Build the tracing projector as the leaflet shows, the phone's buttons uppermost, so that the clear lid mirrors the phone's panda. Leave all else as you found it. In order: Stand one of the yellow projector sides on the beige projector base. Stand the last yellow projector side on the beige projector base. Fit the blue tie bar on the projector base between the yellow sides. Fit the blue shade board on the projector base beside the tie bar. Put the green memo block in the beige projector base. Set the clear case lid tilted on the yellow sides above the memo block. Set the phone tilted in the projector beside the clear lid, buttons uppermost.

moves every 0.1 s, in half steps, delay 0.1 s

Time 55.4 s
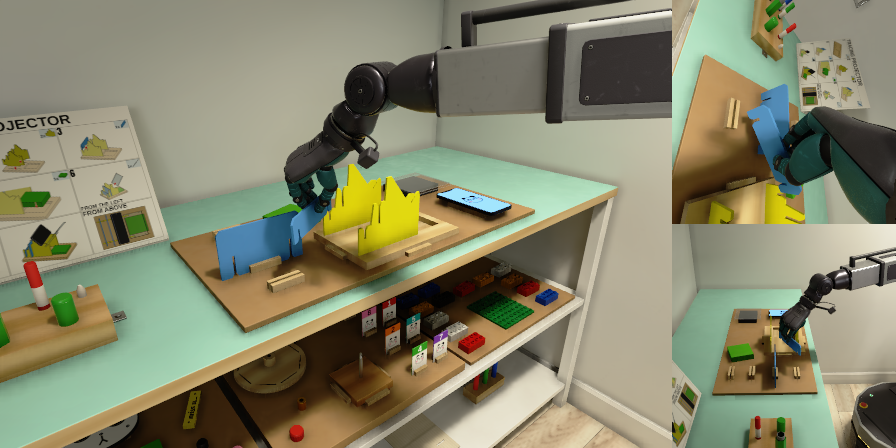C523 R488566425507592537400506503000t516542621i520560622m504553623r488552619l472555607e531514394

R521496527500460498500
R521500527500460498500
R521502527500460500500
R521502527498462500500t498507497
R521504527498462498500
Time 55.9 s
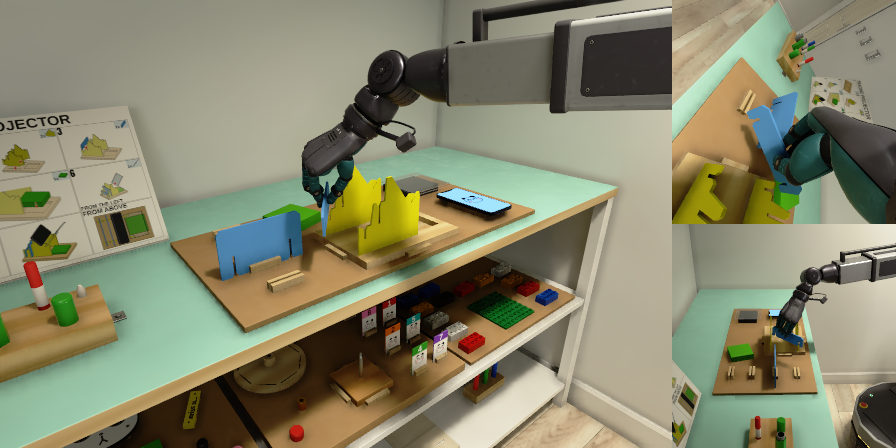C523 R493566432493592538406507467000t516542621i520560622m504553623r488552619l472555607e539513408

R519504527500460498500
R519502527500460500500
R519504525500466500500
R516512522500476498500
R511514514500484498500
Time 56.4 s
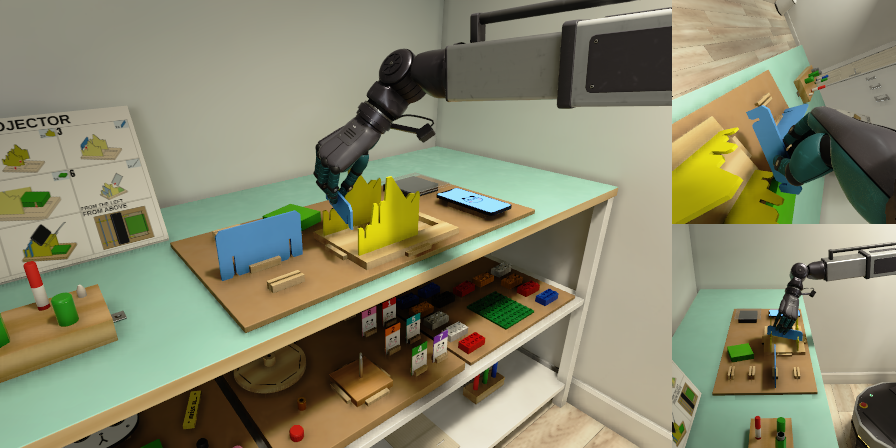C523 R498567438481592533422507438000t516542621i520559622m504554623r488552619l472555607e543514422

hold
hold
R500500500
hold
R500500502498496500500
R503502504496488501500t498506497m501494497
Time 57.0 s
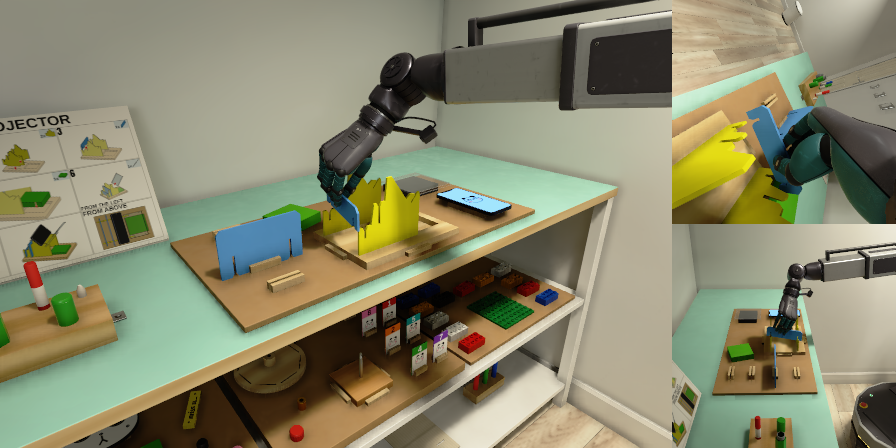C523 R499568439480593532425507434000t516542621i520559622m504554623r488552619l472555607e543515426

R505504505494480501500
R507504507492474501500
R507508505492476499500
R505518503494480499500
R503524504496488501500
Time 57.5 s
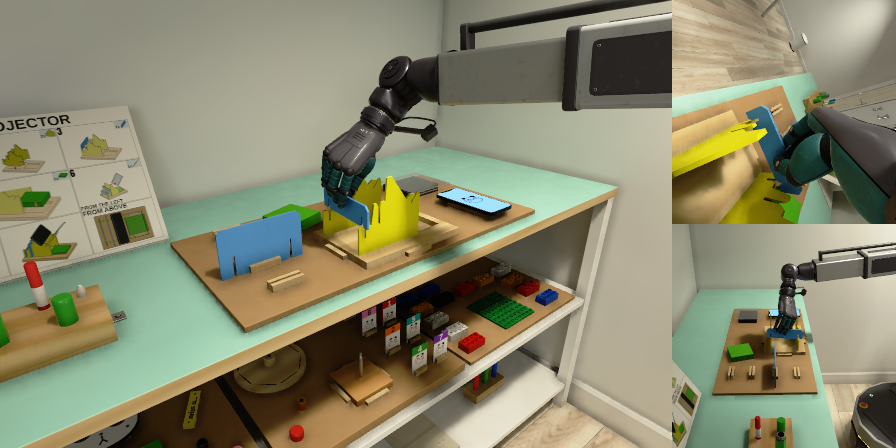C523 R500570439474594523439502421000t516541621i520559622m505553623r488552619l472555607e543516433

R501526504
R500522502
hold
hold
hold
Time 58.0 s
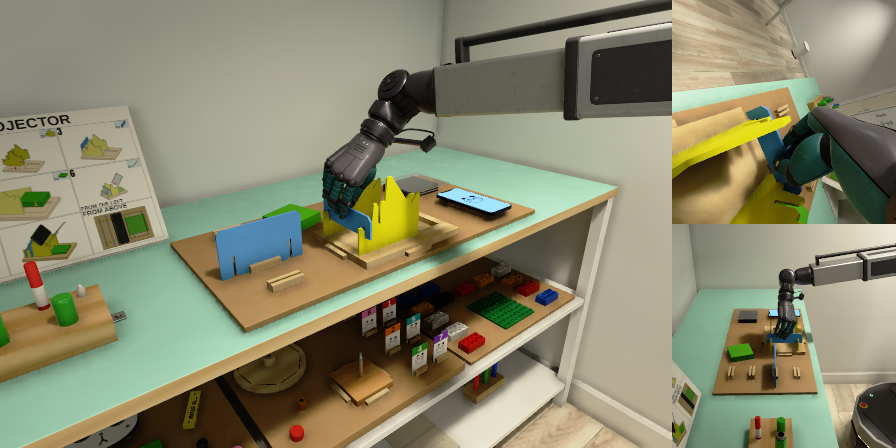C523 R500574440473594521442501419000t516541621i520559622m505553623r488552619l472555607e543521436

R500500500498498498500
R498502500
R498506500
R498510500
R498510502
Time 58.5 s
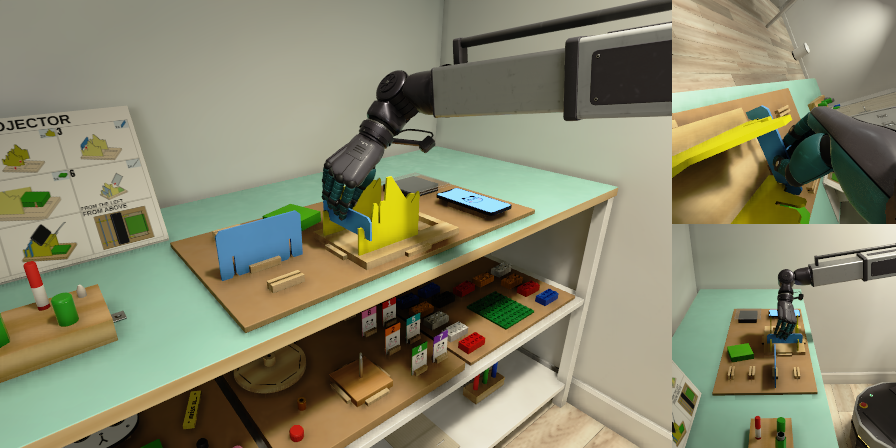C523 R500575439474594519442501418000t516541621i520559622m505553623r488552619l472555607e542522436

R498510502
R500512500
R500512500
R500512500
R500510500
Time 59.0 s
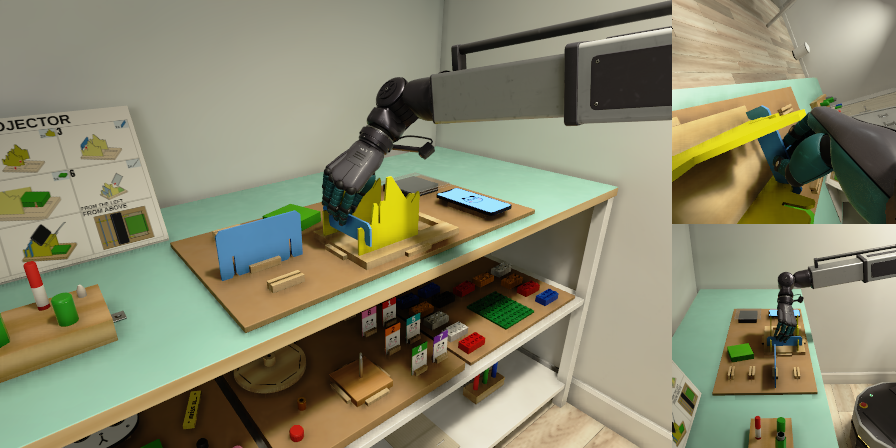C523 R500578440474594520442501418000t516541621i520559622m505553623r488552619l472555607e542524436

R500510500
R500510502
R498508502
R498504500
R500502500
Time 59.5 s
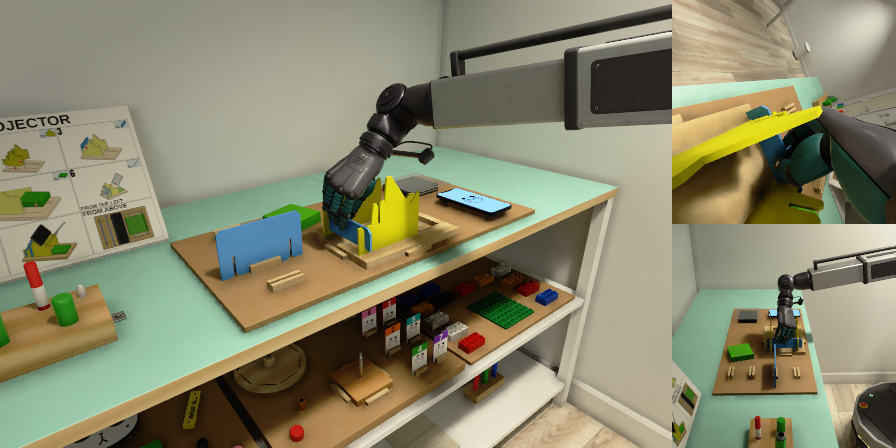C523 R500580440473594519442501418000t516541621i520559621m505553623r488552619l472555607e542526436

hold
hold
Rt499503499i500498500m500498499
Rt501500500i500499500m500499500
Rt500499500i500501500m500501500r500501500l500501500
Rt500499500
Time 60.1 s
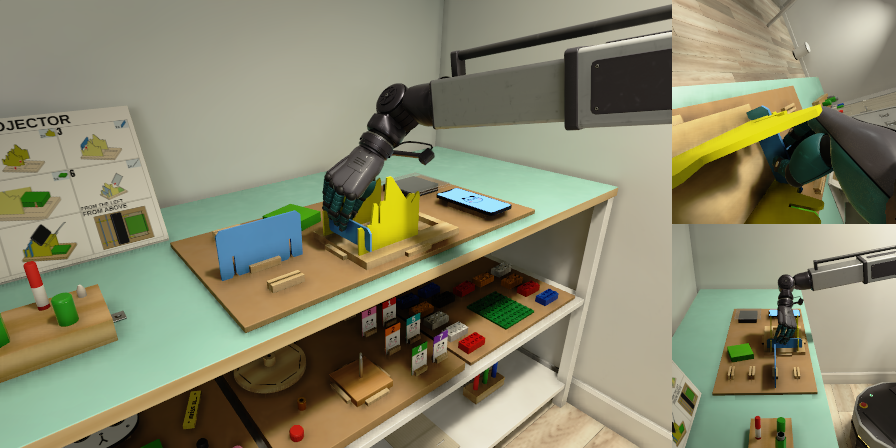C523 R500580439474594519442501418001t516540621i520559622m504554623r488552619l472555607e542526436

Ri500502500m500501500r500502500l500502500
Rt500499500m500501500r500502500l500502500
Rt500494500i500505501m500505500r500506500l501504500
Rt499489500i500511501m500512500r500513500l499511500
Rt499487501i500515501m500512500r500516500l499514501
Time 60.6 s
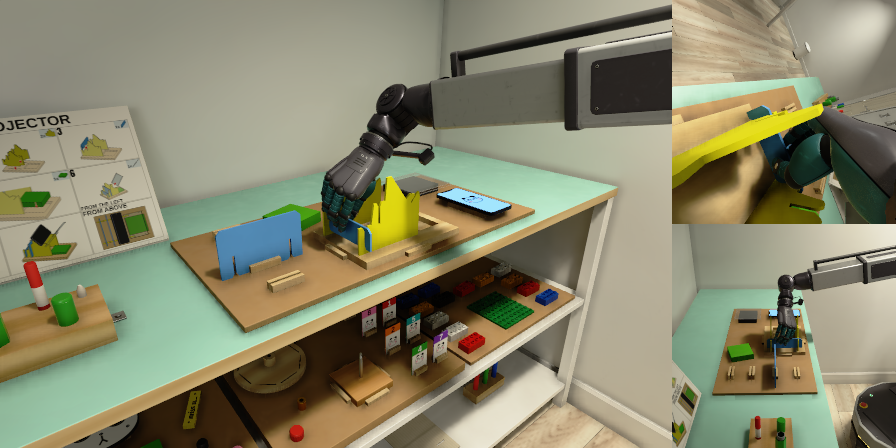C523 R500580440474594519442501418009t516537621i520563622m504557623r488556619l473559607e542526436

Rt499490501m500511500l499512500
Rl501507500
Rt500497500i500501500r499503500l501503500
Ri500499500
Ri500498500
R498498500i500497500
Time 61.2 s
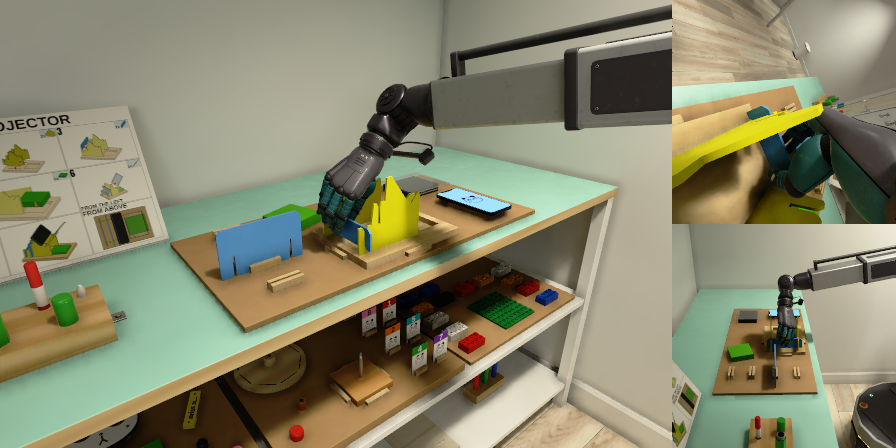C523 R500580440474594519442501418034t515524622i521576623m504570623r487572619l473573608e542526436

Ri500497500
R500486500i501497500
R500466502i501497500
R496448499500506500500i500498500
R488440492502518500500
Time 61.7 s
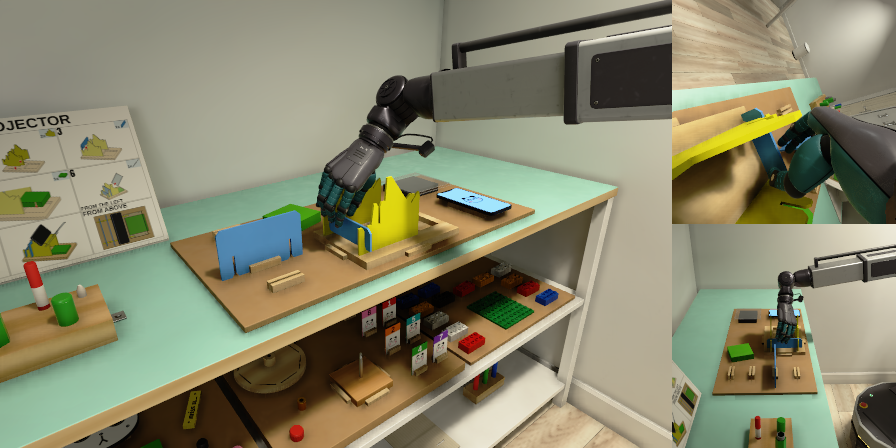C523 R500575440474594520442501419032t515524622i521571623m504571623r487572619l473573608e542523436

R481446487502528500500
R477460484504534501500
R473472483504538501500
R473476483504540501500
R473476483504540501500
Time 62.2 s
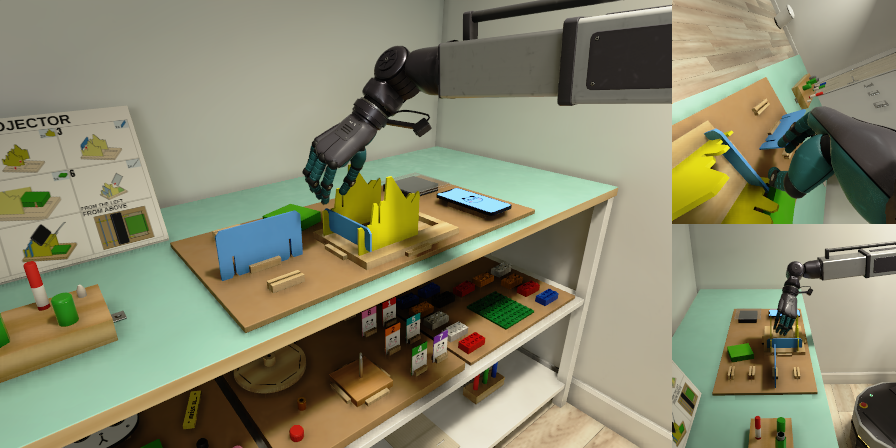C523 R495565437480594528424503435031t515524622i521571623m504571623r487572619l473573608e541513426

R473478483506540501500
R471484485506538501500
R471488487506538501500
R472494489504538499500
R472498491504540501500
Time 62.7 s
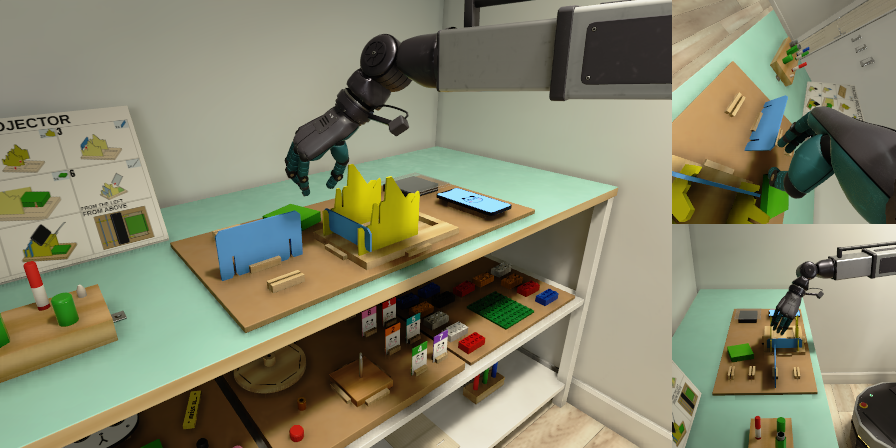C523 R488560432493592538405505470031t515524622i521571623m504571623r487572619l473573608e536509411

R472502491506540501500
R472504491506538501500
R472506491504538499500
R470506493504540499500
R470506493506540499500
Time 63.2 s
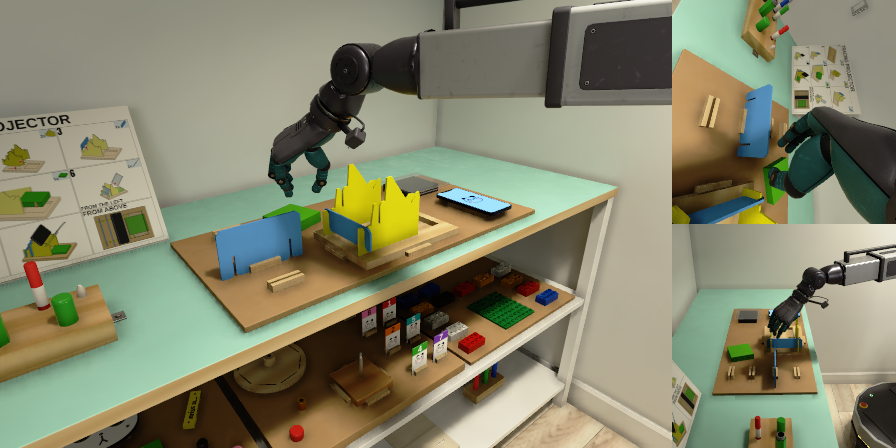C523 R482560430506591541400506502031t515524622i521571623m504571623r487572619l473573608e527509399

R472506493506538501500
R472506493506538501500
R472504493504540499500
R470504493504540499500
R470504493504538499500
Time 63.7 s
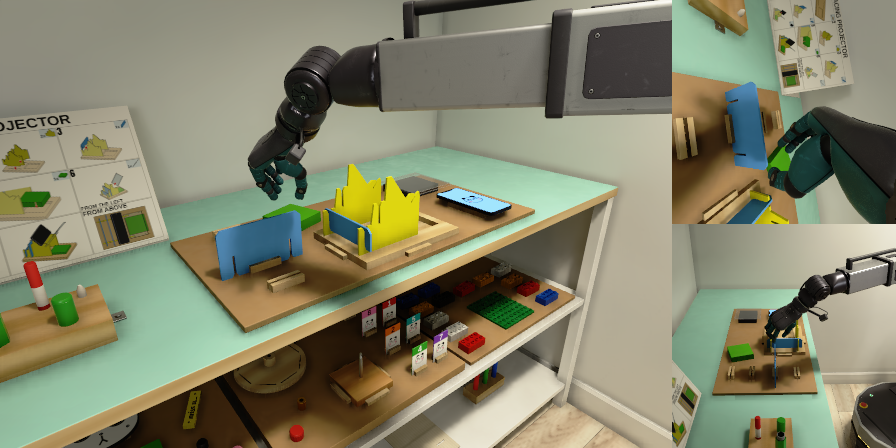C523 R475561428521589540408505538031t515524622i521571623m504571623r487572619l473573608e513511390

R473506495506538499500
R473504495506540499500
R473504495504540499500
R473504495504540499500
R477512494504532499500
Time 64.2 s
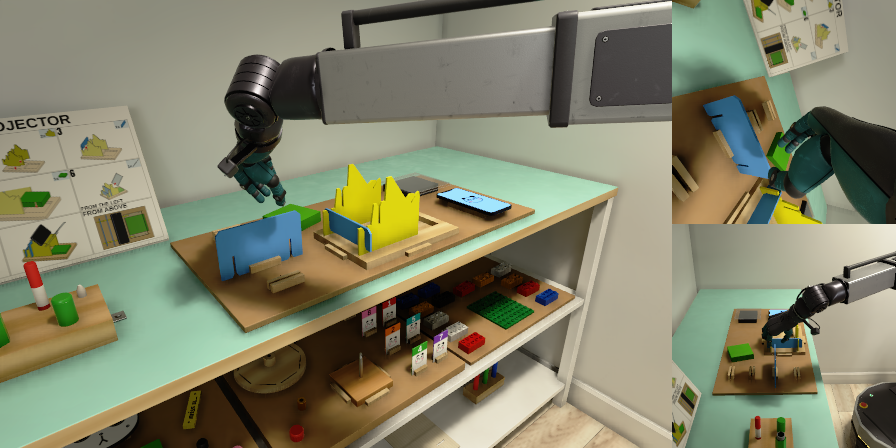C523 R468563426535587533427503568031t515524622i521571623m504571623r487572619l473573608e496513384

R485524497502520500500
R492524499502510500500
hold
R500504502
hold
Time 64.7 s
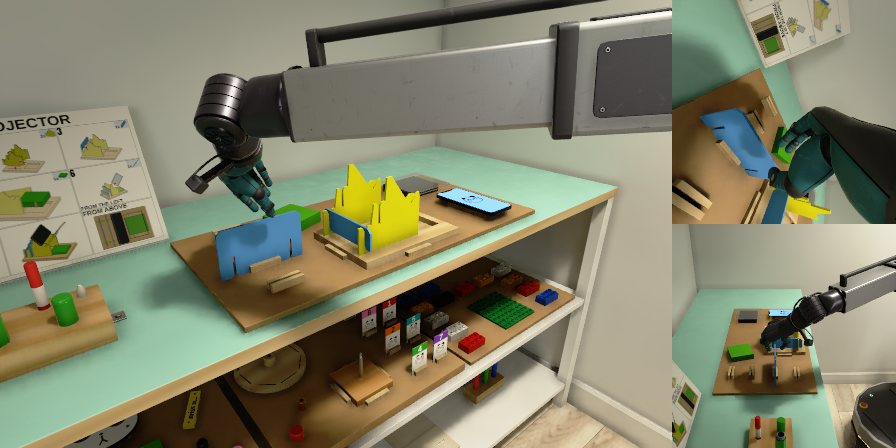C523 R465567425541586529440501580031t515524622i521571623m504571623r487572619l473573608e487517382

R500500502
R500506502t500503500i500496500m500496500r500498500l500499500
R498518502t500505500i500494500m500495500r500494500l500495500
R498530502i500494500m500495500r500491500l500492500
R498536500t500504500i500494499m500495500r500496500l500496500
